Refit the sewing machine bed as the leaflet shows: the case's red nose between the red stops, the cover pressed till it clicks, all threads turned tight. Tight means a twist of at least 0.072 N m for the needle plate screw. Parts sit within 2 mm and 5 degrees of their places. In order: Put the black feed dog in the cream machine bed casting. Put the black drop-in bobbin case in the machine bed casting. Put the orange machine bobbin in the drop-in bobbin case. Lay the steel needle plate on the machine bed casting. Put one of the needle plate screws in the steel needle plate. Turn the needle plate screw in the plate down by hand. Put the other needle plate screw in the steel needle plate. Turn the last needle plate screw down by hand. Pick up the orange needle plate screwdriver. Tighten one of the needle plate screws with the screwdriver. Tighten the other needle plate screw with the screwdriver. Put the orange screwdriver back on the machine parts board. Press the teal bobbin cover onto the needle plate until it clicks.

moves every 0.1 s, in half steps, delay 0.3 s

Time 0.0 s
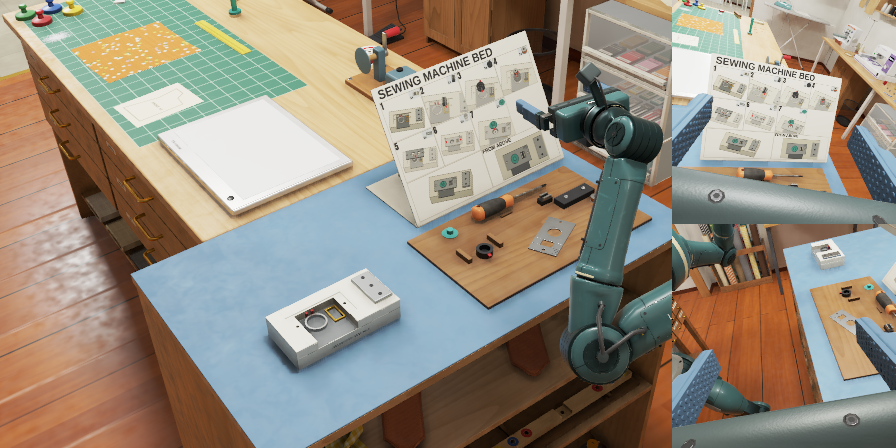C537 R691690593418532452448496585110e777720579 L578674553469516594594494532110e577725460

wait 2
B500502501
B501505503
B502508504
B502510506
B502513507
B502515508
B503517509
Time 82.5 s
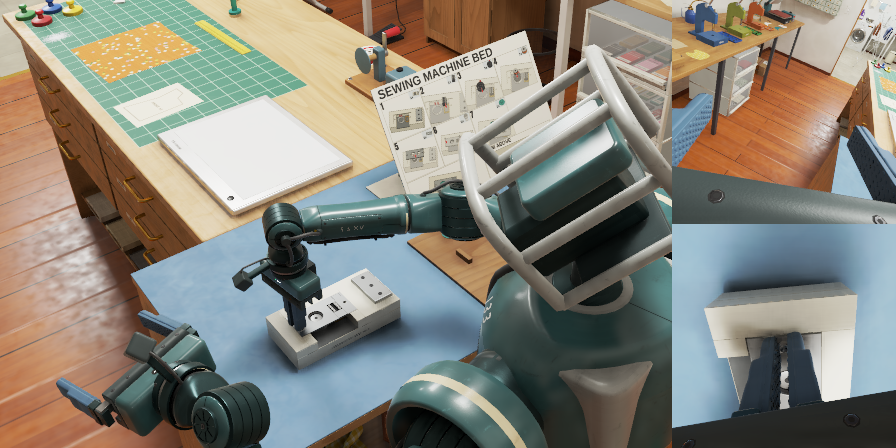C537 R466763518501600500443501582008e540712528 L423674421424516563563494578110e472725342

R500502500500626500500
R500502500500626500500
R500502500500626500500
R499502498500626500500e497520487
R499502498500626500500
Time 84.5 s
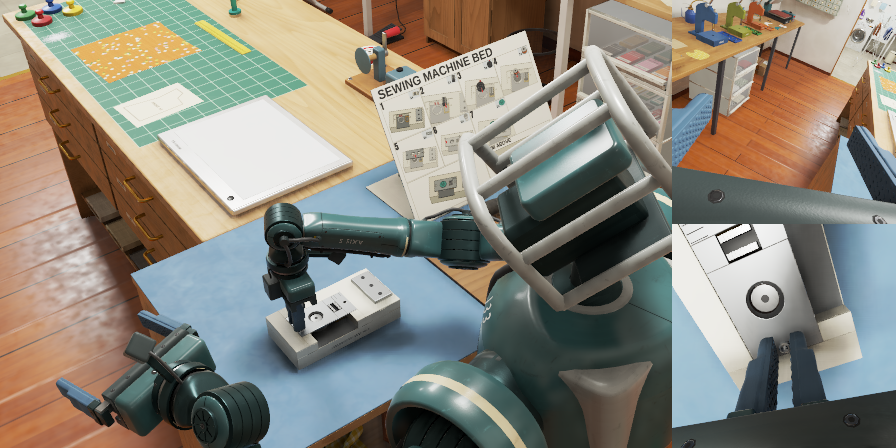C537 R465763518501600500542500409016e539723522 L423674421424516563563494578110e472725342

R500500500500412500500
R499500498498382501500
R499500498500376500500
R500500500500376500500
R499500498500376500500
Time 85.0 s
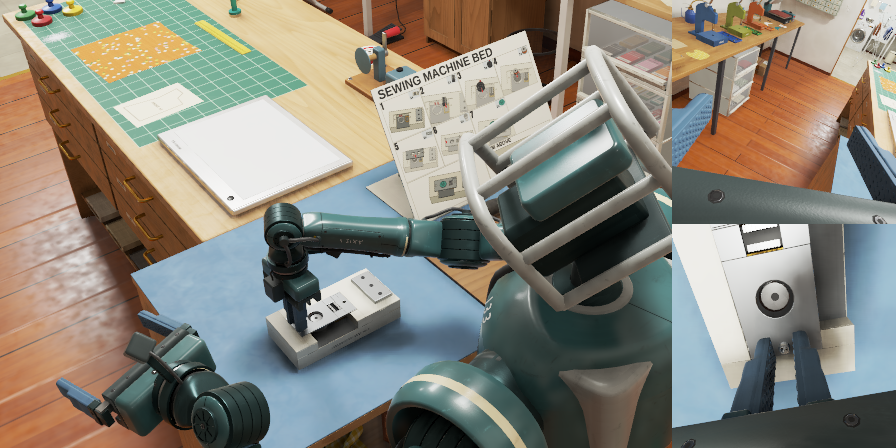C537 R466763518501600500567500426016e539722522 L423674421424516563563494578110e472725342

R498500501498376501500
R500500500498374501500
R501500502500374500500e503490507
R500500500500376500500
R498500501500376500500
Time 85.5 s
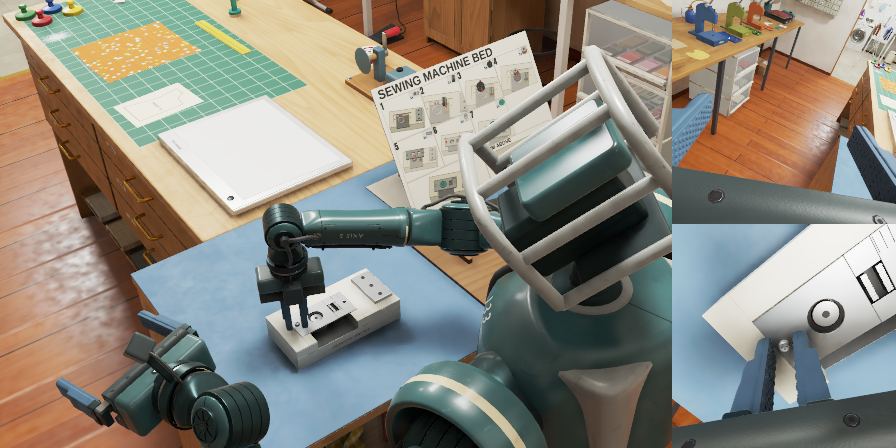C537 R465763518500600500596500528016e539718526 L423674421424516563563494578110e472725342

R498500501500376500500
R500500500500376500500
R500500500498376501500
R500500500498376501500
R500500500500376500500e500492503
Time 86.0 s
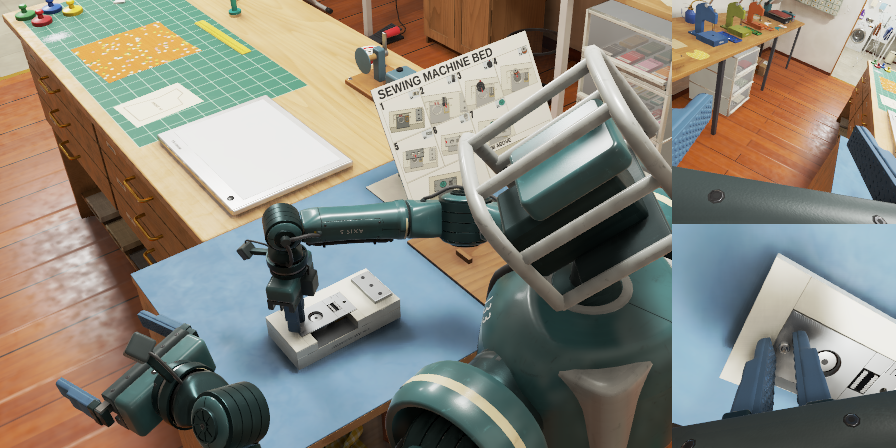C537 R465763518500600500516500599016e539714527 L423674421424516563563494578110e472725342

R500502500500376500500
R500502500500376500500
R500502500500376500500
R499502498499374498500
R498502501499376498500
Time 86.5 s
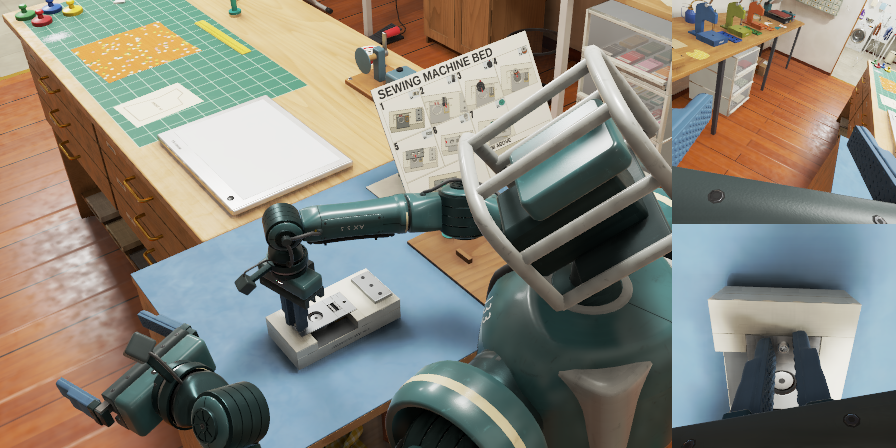C537 R465763518500600500418500557016e540711529 L423674421424516563563494578110e472725342

R498504501498378501484
R500504500498416501500
R502504499500462500500
hold
hold
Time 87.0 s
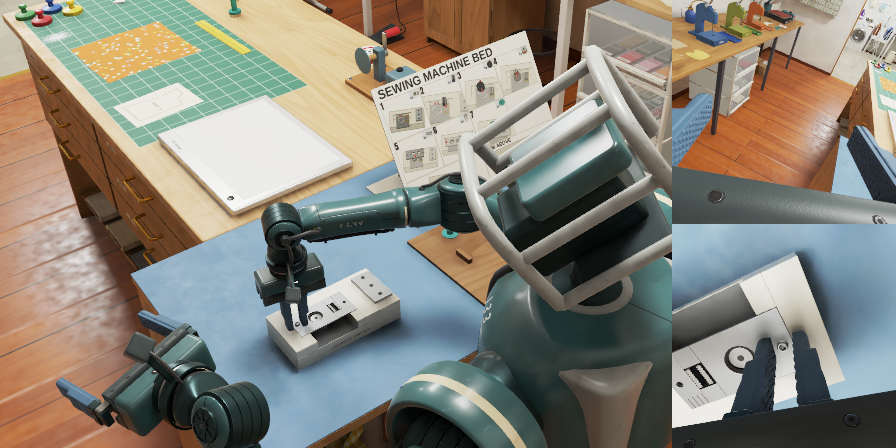C537 R465763519500600500412500452016e539708529 L423674421424516563563494578110e472725342

hold
hold
hold
R498504501500504500500
R498504501500542500500e499512496
